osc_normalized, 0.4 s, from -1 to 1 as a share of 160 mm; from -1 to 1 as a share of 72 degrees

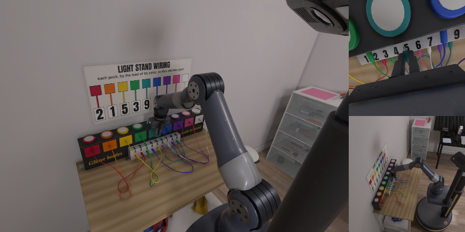R 660 -2 124, 20 1 -98, 1 -100 -1, 12. Base. Camera -84 386 712, 73 -49 -49, -53 -85 5

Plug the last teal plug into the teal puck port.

[0.059, 0.005, -0.015, 0.000, 0.000, 0.000, 1.00, 0.000, 0.000, 0.000]
